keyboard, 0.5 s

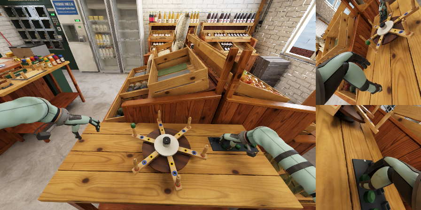R 368 571 369, 0 100 0, -63 0 77, 17, tips 14 24 106, 17 54 106, 3 53 105. L -298 401 323, 0 100 0, -78 0 -62, 58, tips 13 -3 105, 18 -75 105, 3 -75 105. Base. Head 1 32. Camera 1413, 0 61 79, 100 0 0

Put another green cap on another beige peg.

R> a39 r71 s12 x14
